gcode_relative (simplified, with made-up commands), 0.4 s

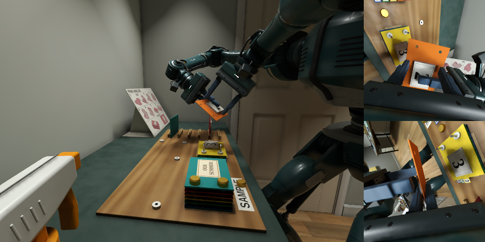R 363 -170 818, -61 50 -62, 47 -40 -79, 8. L 373 -132 831, 47 -40 -79, 61 -50 62, 67. Base. Camera 578 390 887, -17 -96 -21, -98 17 0

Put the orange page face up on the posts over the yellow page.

T1 G91 G1 X0.0 Y0.0 Z0.0 A0.0 B0.0 C0.0 S0.0
T2 G91 G1 X3.9 Y-3.6 Z-7.0
